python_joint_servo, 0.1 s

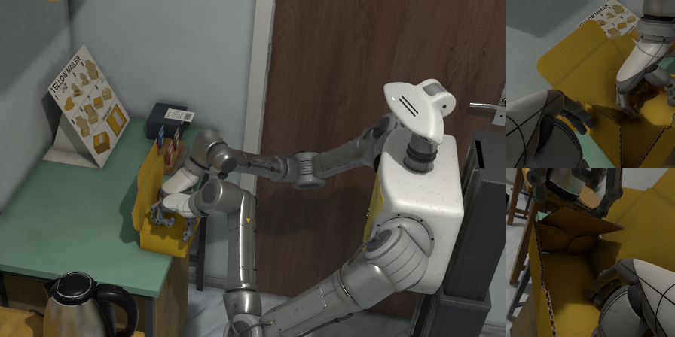R joints 31 31 -24 109 45 -81 1, 644 -175 19, 0 0 -100, 73 68 0, 61, tips 12 12 135, 26 90 136, 7 89 135, -11 43 71. L joints 42 14 -45 114 10 -92 44, 617 -33 104, 18 -6 -98, -92 34 -18, 68, tips 12 -9 134, 25 -94 135, 7 -93 135, -11 -44 72. Torso joints 616. Base. Camera 273 1370 1347, 9 -81 -58, -98 -16 8
right.servo_j([0.534, 0.548, -0.420, 1.899, 0.793, -1.408, 0.021])
right.gripper.move(0.061)
right.move_thumb(0.012, 0.012, 0.135)
right.move_index(0.026, 0.090, 0.136)
right.move_middle(0.007, 0.089, 0.135)
right.move_ring(-0.011, 0.043, 0.071)
left.servo_j([0.727, 0.239, -0.783, 1.989, 0.174, -1.602, 0.770])
left.gripper.move(0.068)
left.move_thumb(0.012, -0.009, 0.134)
left.move_index(0.025, -0.094, 0.135)
left.move_middle(0.007, -0.093, 0.135)
left.move_ring(-0.011, -0.044, 0.072)
torso.move(0.616)
base.move(0.000, 0.000, 0.000)

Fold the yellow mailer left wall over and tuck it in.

right.servo_j([0.531, 0.543, -0.433, 1.876, 0.791, -1.405, 0.013])
right.gripper.move(0.066)
right.move_thumb(0.012, 0.012, 0.134)
right.move_index(0.028, 0.095, 0.136)
right.move_middle(0.006, 0.094, 0.136)
left.servo_j([0.740, 0.283, -0.751, 1.990, 0.348, -1.520, 0.633])
left.gripper.move(0.067)
left.move_index(0.026, -0.092, 0.136)
left.move_middle(0.007, -0.092, 0.135)
torso.move(0.615)
